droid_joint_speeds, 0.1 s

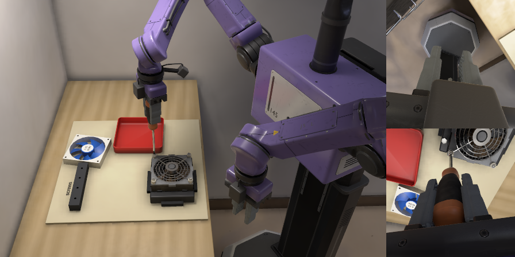R joints 159 40 31 117 -25 -84 68, 430 -219 229, 1 -1 -100, 0 100 -1, 30. L joints 161 29 30 130 -25 -65 84, 370 158 183, 0 0 -100, 24 -97 0, 27. Torso joints 759. Camera 783 638 948, -38 -67 -64, -88 48 2

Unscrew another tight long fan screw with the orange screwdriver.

[-0.39, 0.39, 0.50, 0.02, -0.23, -0.42, -1.68, 0.78, 0.00, 0.00, 0.00, 0.00, 0.00, 0.00, 0.01, 0.72, 0.001]
